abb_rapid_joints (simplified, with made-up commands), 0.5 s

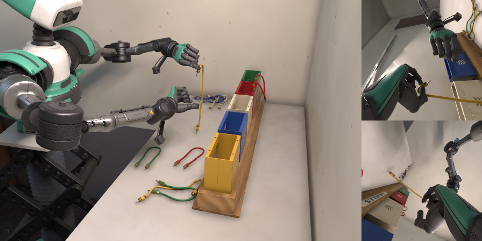R joints 95 48 -104 110 45 11 -48, 543 37 193, 85 52 -11, -53 85 -1, 11, tips 18 29 106, 18 65 108, 6 44 74, -10 40 66, -22 39 59. L joints 60 65 -45 121 80 -22 -57, 562 113 292, 89 -22 -39, 8 94 -34, 0, tips 18 -36 106, 19 -56 108, 7 -45 63, -10 -43 56, -22 -42 51. Torso joints 248. Base. Camera 588 -1080 641, -8 90 -42, 100 8 -1
T_ROB_R: MoveAbsJ [95.4,48.3,-104.0,109.6,44.6,10.6,-48.4], v10, fine, tool0;
T_ROB_R: g_MoveTo 10.6;
T_ROB_R: Set_thumb [17.7,29.0,106.1];
T_ROB_R: Set_index [17.9,65.5,108.4];
T_ROB_R: Set_middle [6.3,43.6,73.8];
T_ROB_R: Set_ring [-9.5,40.2,65.8];
T_ROB_R: Set_little [-21.5,38.6,59.1];
T_ROB_L: MoveAbsJ [60.0,64.7,-45.3,120.6,80.2,-22.4,-57.4], v10, fine, tool0;
T_ROB_L: g_MoveTo 0.0;
T_ROB_L: Set_thumb [18.2,-35.7,106.2];
T_ROB_L: Set_index [19.1,-55.8,107.9];
T_ROB_L: Set_middle [6.7,-45.0,63.0];
T_ROB_L: Set_ring [-10.1,-43.2,55.9];
T_ROB_L: Set_little [-22.1,-42.1,50.9];
Set_torso [247.5];
Set_base [0.0,0.0,0.0];

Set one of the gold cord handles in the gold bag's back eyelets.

T_ROB_R: MoveAbsJ [95.5,48.3,-104.0,109.7,44.7,10.6,-48.4], v10, fine, tool0;
T_ROB_R: g_MoveTo 10.7;
T_ROB_R: Set_thumb [17.7,28.9,106.0];
T_ROB_R: Set_index [17.9,65.5,108.3];
T_ROB_R: Set_middle [6.3,43.7,73.8];
T_ROB_R: Set_ring [-9.6,40.1,65.4];
T_ROB_R: Set_little [-21.2,38.9,58.4];
T_ROB_L: MoveAbsJ [63.8,54.6,-39.5,109.9,110.2,-38.0,-100.9], v150, fine, tool0;
T_ROB_L: Set_thumb [19.1,-47.7,100.2];
T_ROB_L: Set_index [21.6,-42.3,98.4];
T_ROB_L: Set_middle [6.8,-44.3,63.2];
T_ROB_L: Set_ring [-10.3,-42.6,55.8];
T_ROB_L: Set_little [-21.7,-42.2,50.8];
Set_base [-0.1,-0.2,0.0];
